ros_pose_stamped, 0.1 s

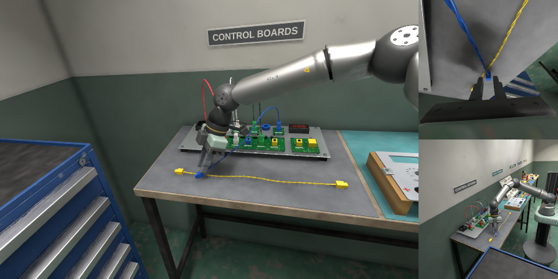R 579 -342 39, 36 22 -91, -52 85 0, 22. Base. Camera 384 162 438, 27 -83 -49, -96 -25 -10
pose: {position: {x: 0.5789, y: -0.3421, z: 0.0389}, orientation: {x: -0.267, y: 0.939, z: 0.057, w: 0.208}}
gripper: {position: 0.0218}
base: {forward: 0.0000, left: 0.0000, turn_left: 0.000}

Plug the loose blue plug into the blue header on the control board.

pose: {position: {x: 0.5813, y: -0.3395, z: 0.0264}, orientation: {x: -0.268, y: 0.939, z: 0.056, w: 0.207}}
base: {forward: -0.0001, left: 0.0000, turn_left: 0.000}
